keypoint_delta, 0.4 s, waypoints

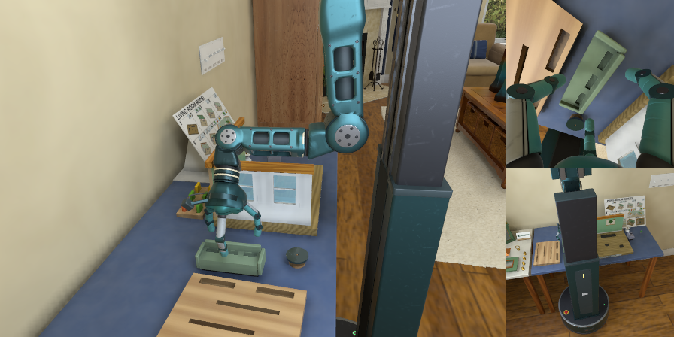R -82 539 705, 0 100 0, 21 0 98, 109, tips 0 -50 152, 60 34 152, -60 35 152. Base. Camera 631, -2 44 90, 100 5 0

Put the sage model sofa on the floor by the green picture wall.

R500520500501500504499500496t500500500i501500500m500500500 B500500500
